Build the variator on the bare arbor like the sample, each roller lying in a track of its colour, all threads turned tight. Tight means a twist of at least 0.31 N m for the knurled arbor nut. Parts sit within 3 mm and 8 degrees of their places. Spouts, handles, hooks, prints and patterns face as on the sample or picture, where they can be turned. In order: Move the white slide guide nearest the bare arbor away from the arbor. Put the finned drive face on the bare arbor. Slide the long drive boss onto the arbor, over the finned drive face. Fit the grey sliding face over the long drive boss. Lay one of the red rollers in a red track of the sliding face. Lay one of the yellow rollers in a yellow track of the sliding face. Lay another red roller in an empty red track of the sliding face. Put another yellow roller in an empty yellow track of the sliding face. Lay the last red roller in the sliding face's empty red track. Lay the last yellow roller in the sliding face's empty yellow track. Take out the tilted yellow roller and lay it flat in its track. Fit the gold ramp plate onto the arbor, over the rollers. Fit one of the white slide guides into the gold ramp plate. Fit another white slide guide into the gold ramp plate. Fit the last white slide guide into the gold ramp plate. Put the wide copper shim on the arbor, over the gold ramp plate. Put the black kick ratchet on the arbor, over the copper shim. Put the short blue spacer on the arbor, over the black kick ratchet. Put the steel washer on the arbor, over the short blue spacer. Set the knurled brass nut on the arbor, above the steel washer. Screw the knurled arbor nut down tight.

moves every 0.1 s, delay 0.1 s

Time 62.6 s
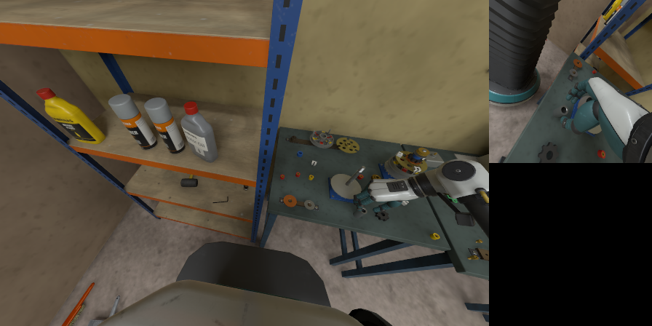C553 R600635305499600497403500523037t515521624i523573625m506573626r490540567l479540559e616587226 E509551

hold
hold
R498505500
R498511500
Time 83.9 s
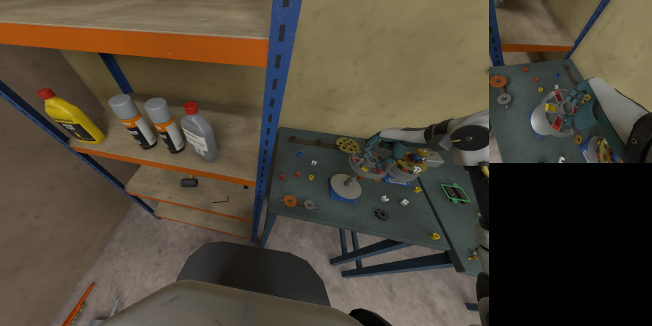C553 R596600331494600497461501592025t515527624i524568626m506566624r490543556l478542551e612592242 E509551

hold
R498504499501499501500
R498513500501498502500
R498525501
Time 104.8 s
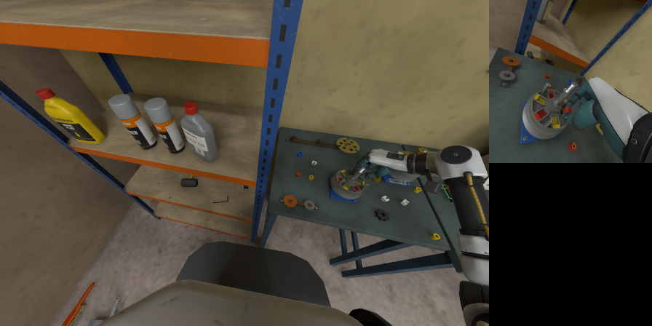C553 R601627336477596514430474566004t515531624i516555625m507545563r490543556l478542550e609599240 E509551

hold
R498500500501502500500
R497501500502503501500
R498502499502503501500
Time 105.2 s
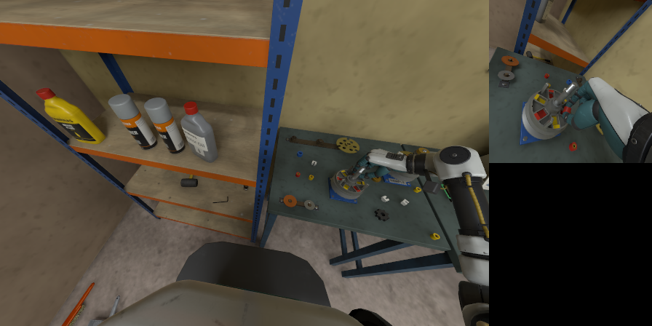C553 R601627336477596515431473567004t515531624i516555625m507545563r490543556l478542550e608599240 E509551

R499501499
R500500499499501499500
R500499498497500497500
R498499500493500492500
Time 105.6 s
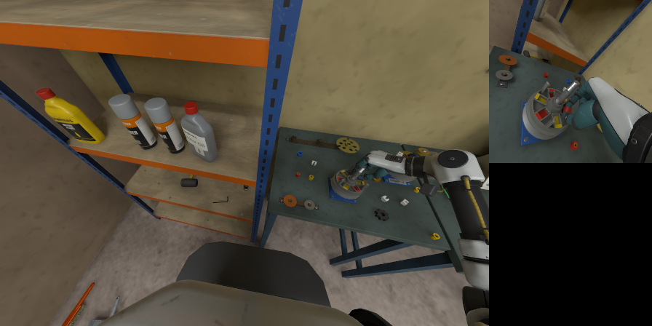C553 R601628336477596516432473568004t515531624i516555625m507545563r490543556l478542550e609599238 E509551

R497500502489499488500
R495501504487500487500
R495502504487500488500
R496501502492500492500
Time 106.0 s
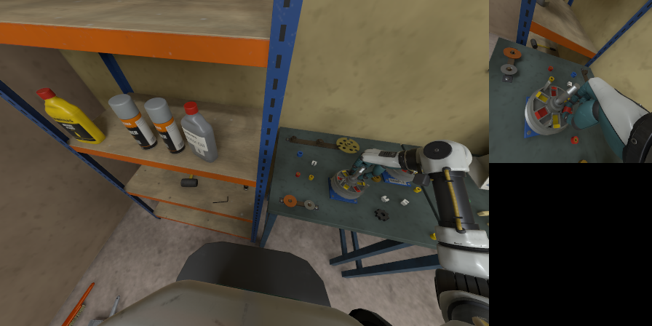C553 R600629336491600502429492570004t515531624i516555625m507545563r490543556l478542550e604603245 E509551

R497499500496500496500
R499498499
Rt502512497
hold
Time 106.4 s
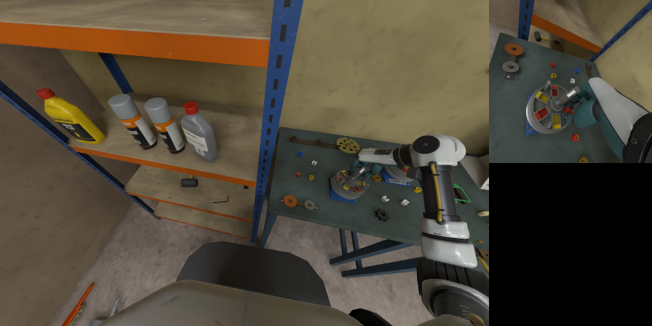C553 R600630336496600497429499571004t515532624i516556625m507545563r490543556l478542550e600606250 E509551

Rt501506499i501495499
R499498500499500501500t499500500i500499500
Rt500497500i500502500
Rt500495499i500503499
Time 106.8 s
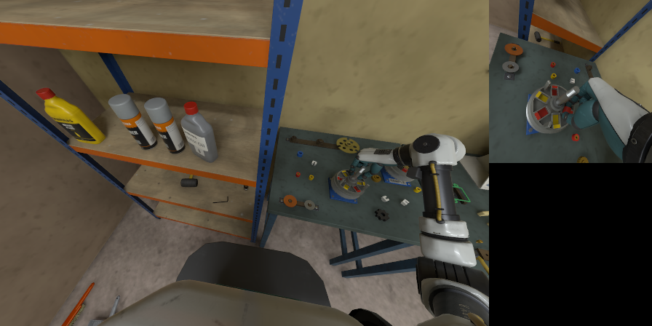C553 R600630337495600496429499571005t515531624i516557626m507545563r490543556l478542550e600606251 E509551

R499495499
R499487499t500498500i499504500m500500501
R499480499t500502500i499505500m500498503r500498504l500498504
R499478499t500503501m500499503r500499504l500499503
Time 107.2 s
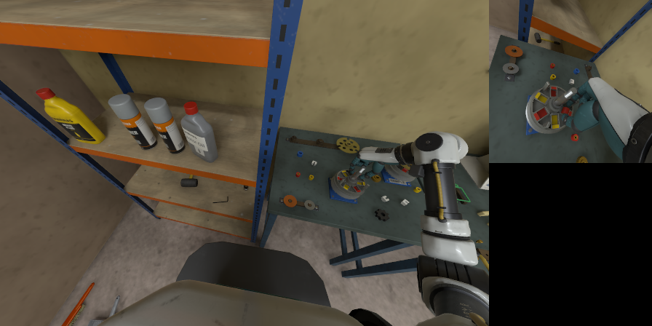C553 R600627337495600496429499571011t515527624i516560625m507545563r490543556l478542551e600606252 E509551

R499482499m500499507r500498507l501498506
Rm500500504l501499502
Ri500501500r500500504l500500502
Rm499500502r500500502l500500502
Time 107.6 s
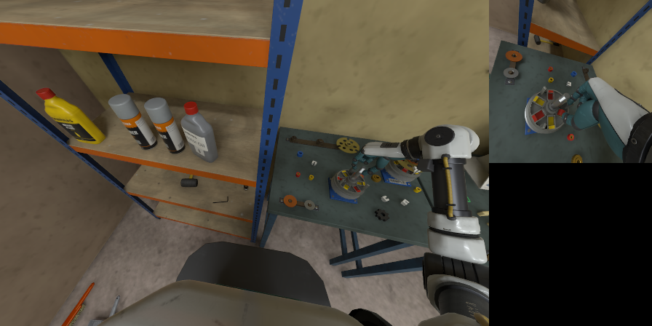C553 R600622336495600496429499571009t515530624i515564625m507544569r490541563l478540556e602603252 E509551

Rr500500502
R498497500t500495500i500505500m500500502
R496494502502498498500m500500502r500500502l500500502
R493490506506496496500t500495500m500500502
R488489512511492493500m500500502
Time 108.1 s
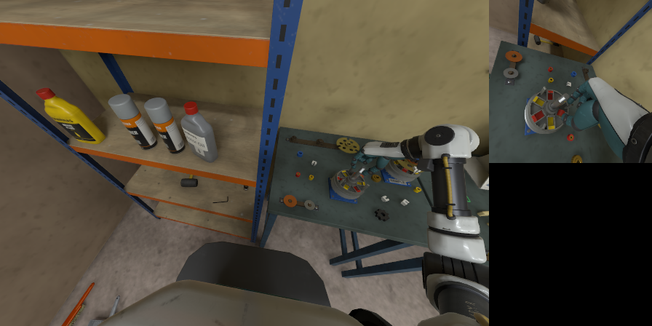C553 R600622337495600496429499570014t515526624i515568625m506544572r490541565l478540558e601603253 E509551

R483490518516489491500m500500502l501499501
R478494523520487489500
R475499526522486487500
R472505527524486487500
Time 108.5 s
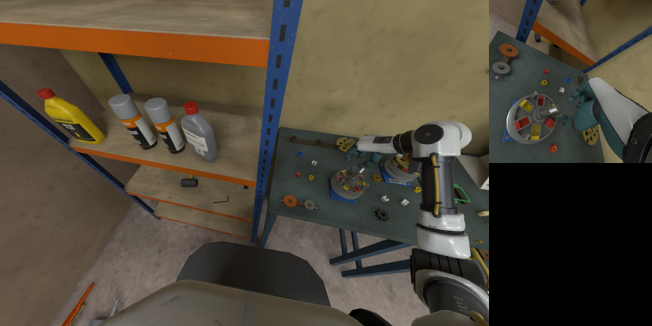C553 R595619344505599515420495560017t515524624i515569625m506544574r490541566l479539560e597607255 E509551

R471509527524487487500
R474510525522488488500
R477508522519490489500
R482506518513493492500
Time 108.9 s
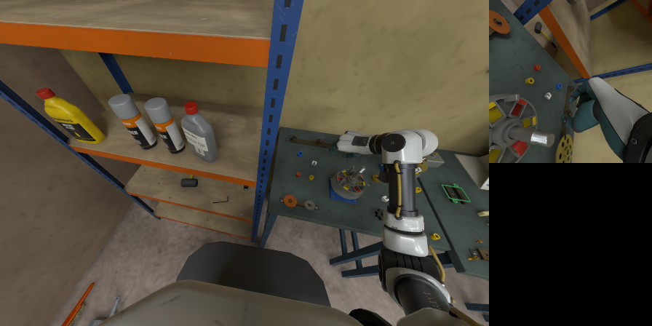C553 R586622355516588545410494544017t515524624i515569625m506544574r490541566l479539560e586616257 E509551

R486503513508496495500
R492500508
hold
hold
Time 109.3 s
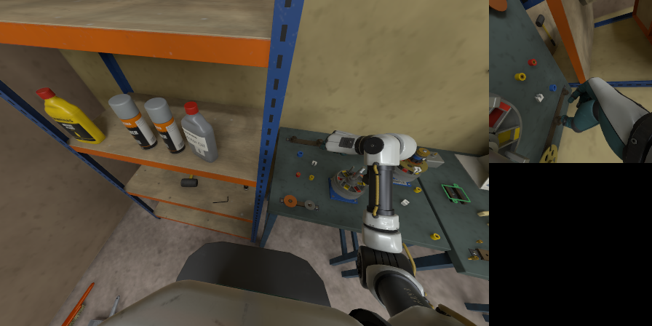C553 R581623362519580557407496537017t515524624i515569625m506544574r490541566l479539560e578620260 E509551

R499498499
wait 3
R498498499
hold
hold
R499498499
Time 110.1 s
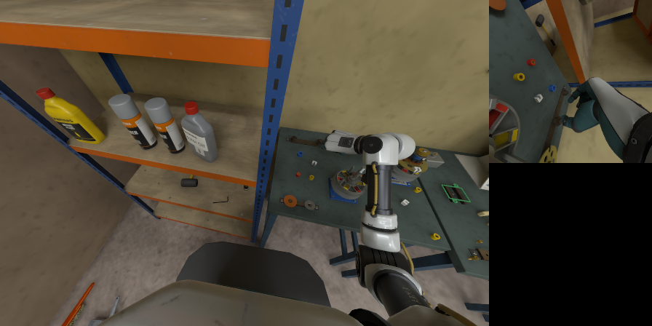C553 R580623362519580557407496537017t515524624i515569625m506544574r490541566l479539560e578620260 E509551

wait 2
R499498499 B496500501
B484499504
B468498509
B454497512
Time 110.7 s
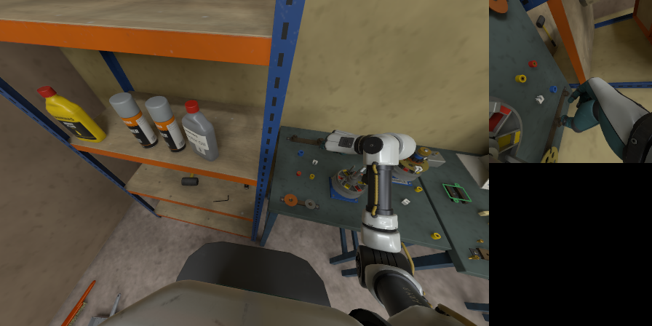C554 R580624360519580557407496537017t515524624i515569625m506544574r490541566l479539560e578620258 E509551

B448496514
B451496513
B461497510
B478499505
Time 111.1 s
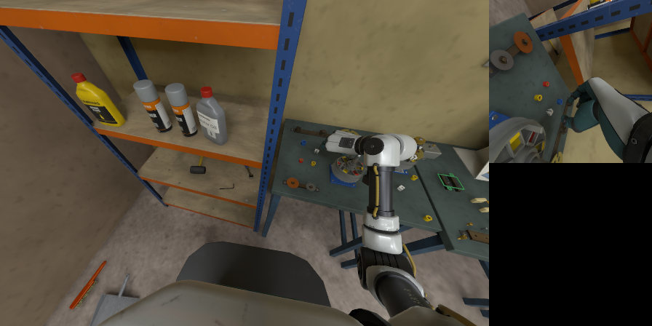C553 R581622362519579558407496537017t515524624i515569625m506544574r490541566l479539560e579620263 E509551

hold
hold
hold
hold
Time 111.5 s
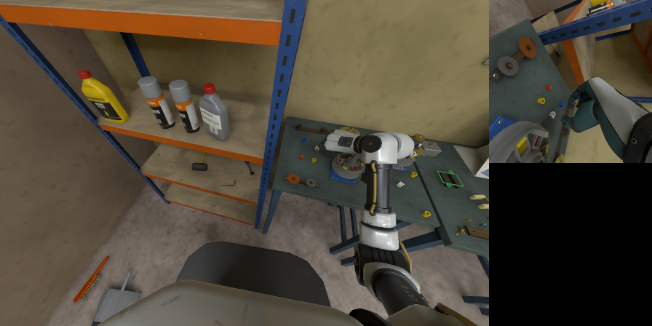C553 R580624362519580557407496537017t515524624i515569625m506544574r490541566l479539560e577620260 E509551

hold
hold
hold
hold
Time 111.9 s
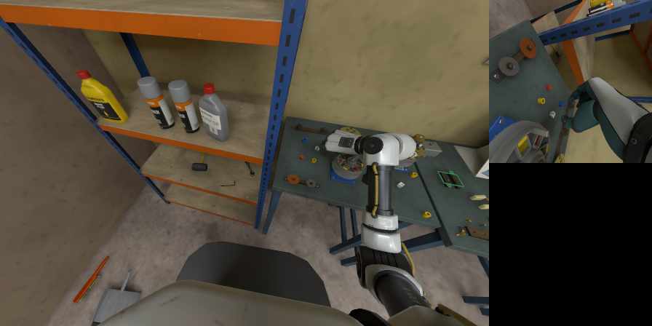C553 R581623362519580557407496537017t515524624i515569625m506544574r490541566l479539560e578620260 E509551

hold
hold
hold
R495499498502499499500
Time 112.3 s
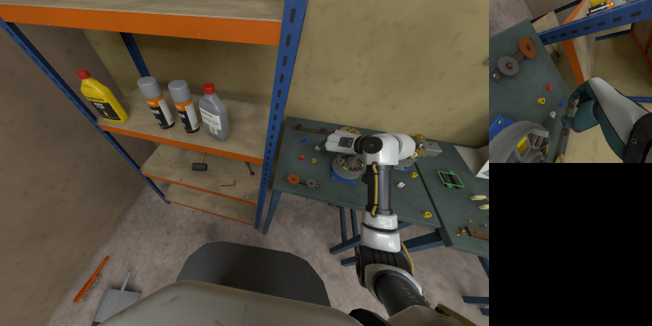C553 R580623362519580557407496537017t515524624i515569625m506544574r490541566l479539560e578620260 E509551

R491502498504497497500
R489515503507496495500
R489528510509495494500
R491539514509495494500
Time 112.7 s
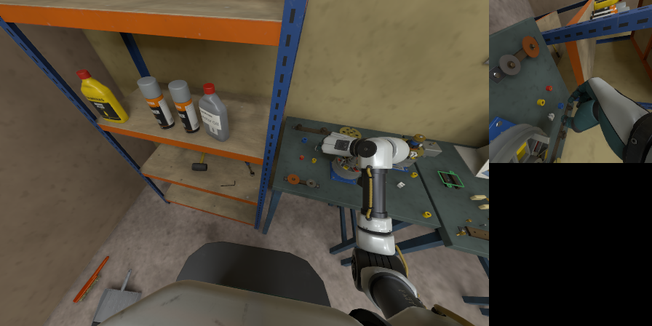C553 R578627363520575562406498533017t515524624i515569625m506544574r490541566l479539560e576622259 E509551

R494539514508495495500
R496531509505497497500
R498521504
R498510501
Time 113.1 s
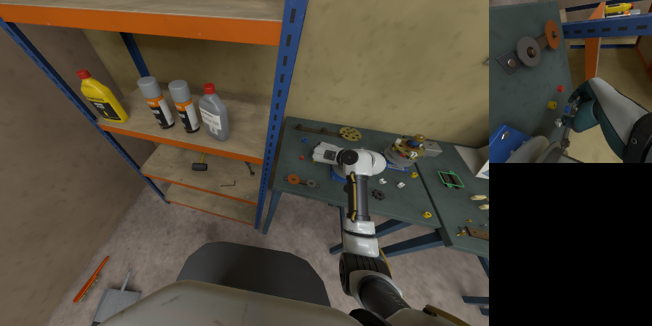C553 R576640368520569570404500528017t515524624i515569625m506544574r490541566l479539560e569625257 E509551

R498503499501500500500
hold
hold
hold
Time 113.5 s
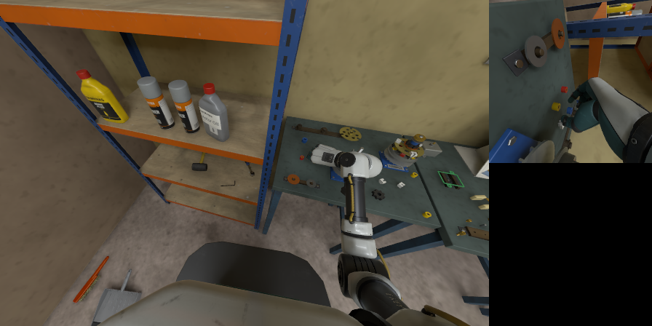C553 R576642368520568571404500528017t515524624i515569625m506544574r490541566l479539560e568626256 E509551

R500505500
R500511500
R499515499499499500500
R499513499
R499508499500500500500
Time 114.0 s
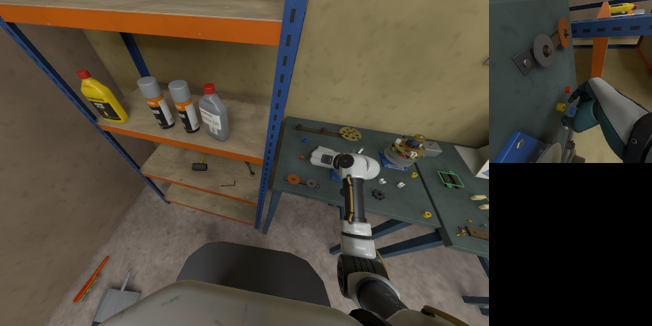C553 R576646368520568570404500527017t515524624i515569625m506544574r490541566l479539560e568626256 E509551

R499503499
hold
hold
Rt500506500i499496500
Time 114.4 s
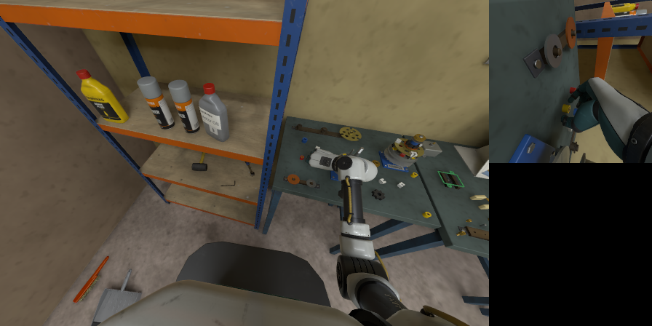C553 R576649368520568570404500527017t515524624i515569625m506544574r490541566l479539560e567626255 E509551

hold
Ri500496500
Rt500505500i500495500
Rt500504500
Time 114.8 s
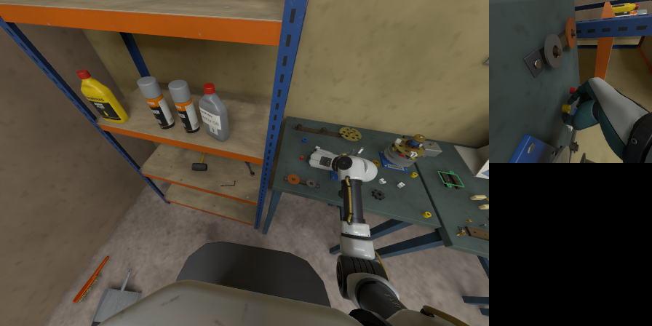C553 R576649368520568570404500527010t515530624i515566625m506544574r490541566l479539560e567626255 E509551

Rt500504500i500495500
Ri500497500
Rt501504499i501496499m500500499r500500499l500500499
Rt501508497i501492497m500500497r500500497l500500498
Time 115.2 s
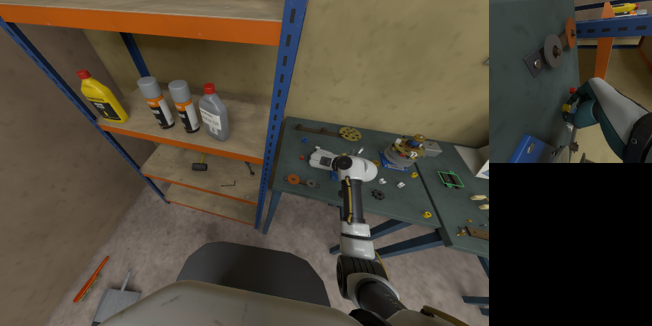C553 R576649368520568570404500527006t515532625i515563626m506544574r490541566l479539560e567626255 E509551

Rt501512496i502489496l501500497
R499497499m500500497r500500497
R499492499m500500497r500500497l501501497
R500484497499501501500m500500497r500500497
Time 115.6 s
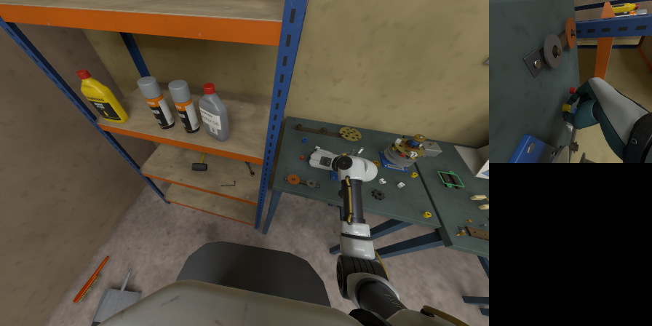C553 R576648368520568570404500527004t515533624i516561625m506544571r490541563l479539557e567626255 E509551

R504474492496503505500m500500497r500500497l500500498
R508467485493506510500m500500497r500500497l500500498
R512462476490510516500
R514460470486514520500m500500497r500501497l500501498
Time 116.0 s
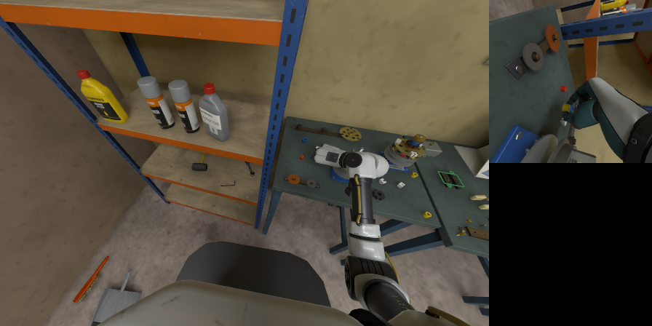C553 R578639364518574565406494533004t515533624i516561625m507544567r490540560l479539554e572625254 E509551

R514463467484516523500
R511469469483517523500m500500497l500501498
R510476471483518523500m500501498r499501498
R509481473482519522500
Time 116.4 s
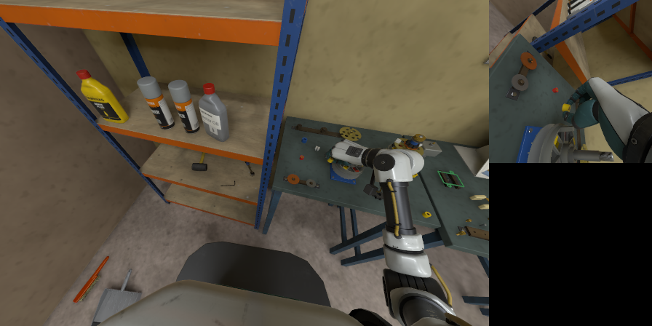C553 R583627352505589546419477554004t515533624i516561625m507544564r490541557l479540552e588618247 E509551

R508486475481518521500
R509488477480518521500t502512496m500500499r500501499l500501500
R510491479479517520500
R512493480478517519500
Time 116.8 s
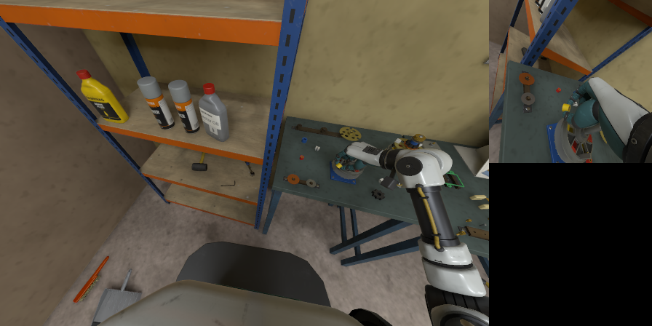C553 R586623342488596523442474577004t515534624i516561625m507545563r490542556l478541551e600609239 E509551

R514498481477518519500
R516503482478519518500
R518511483481522517500
R520518484485525516500
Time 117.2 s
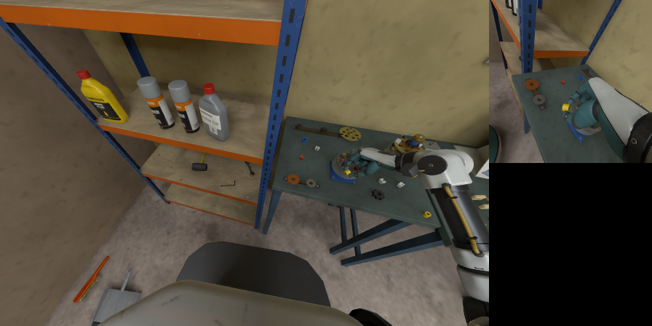C553 R591623334467594501468488594004t515534624i516562625m507545562r490543556l478542551e608600234 E509551

R521528484489527515500
R521535485493529514500
R519539487496528513500
R517540489499526512500
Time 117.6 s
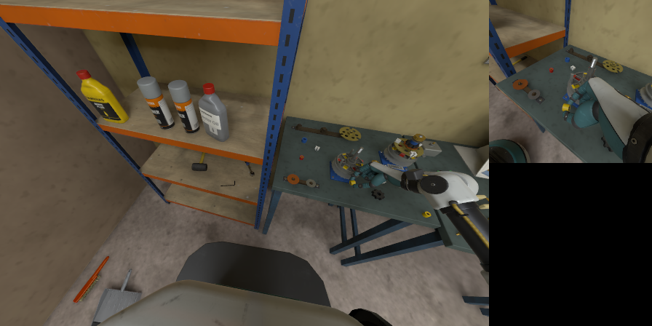C553 R598634328449586504504498600004t515534624i516562625m507545562r490543556l478542551e614592224 E509551

R512535492500519509500
R507527495501512505500
R502518498t502510497
R500512500
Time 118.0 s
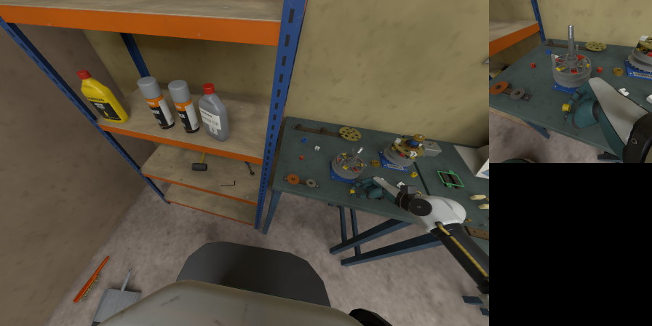C553 R603646326442580516527500596004t515534624i516562625m507545562r490543556l478542551e612593216 E509551

R499505500500500500500
hold
hold
R499499500500500501500t501508498i501492498
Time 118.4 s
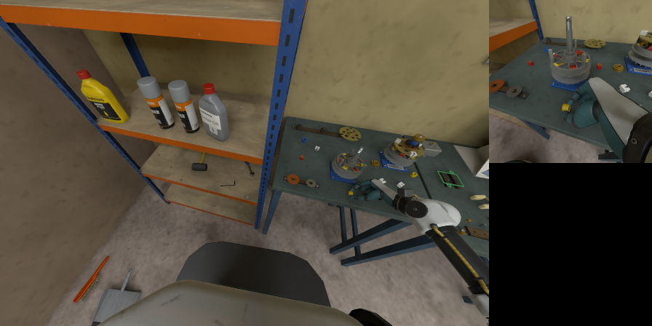C553 R603649326442580517527500596004t516534624i516562625m507545562r490543556l478542551e610596216 E509551

Rt500503499i500497499
Rt500499500i500501500
R499498500t500497500i500503500
Rt500495500i500505500
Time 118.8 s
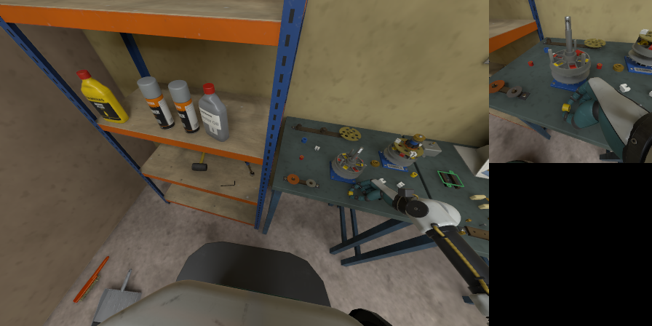C553 R603649326441579517527500596006t516533624i515563625m507545562r490543556l478542551e610596216 E509551

Rt500489500i500510500m500499505r500500503l501498502
Rt500491500i500507500m500499506r500499504l501498506
Rm500501507r500498507l500499504
Rm500500506r500499504l500499503
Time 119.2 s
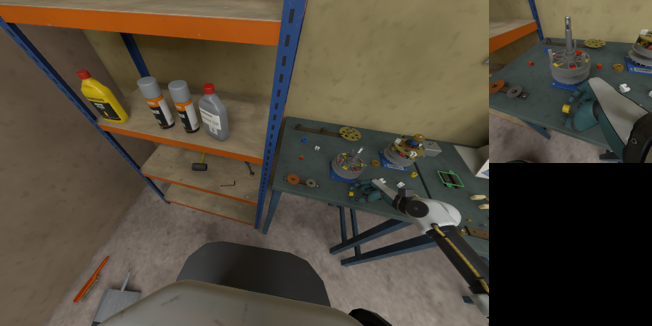C553 R603649326441579517527500596020t516523624i515572625m507544567r490542559l479540555e610596216 E509551

R499498500499504500500m499500505r500501503l500500502
R498497500497512499500m499499504r500500502
R496496499495519497500r500500502l501500502
R495495499494523496500m500500501
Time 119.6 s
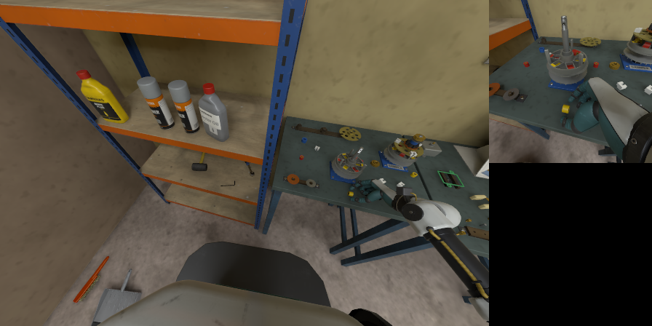C553 R603649326443580520536502593021t515522624i516572625m506544573r490541563l478540557e610596215 E509551

R495494499494524496500r500500502l500500502
R496494500494527495500
R496495501492532494500r500499501l500500501
R496496501491537494500r500499501
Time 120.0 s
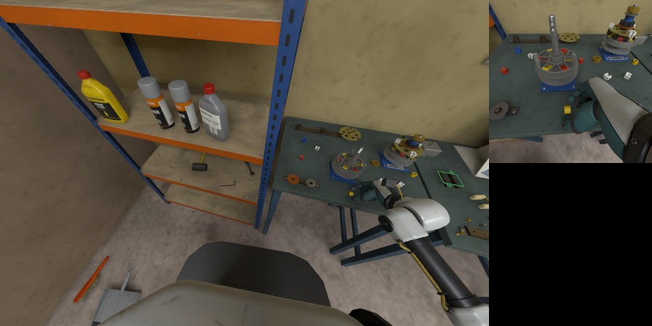C553 R602647326456585530564506576021t515522624i516572625m506544574r490541566l478539559e604603211 E509551

R495498501491540495500
R495499501491540495500
R495500501490539495500
R495500502489539494500
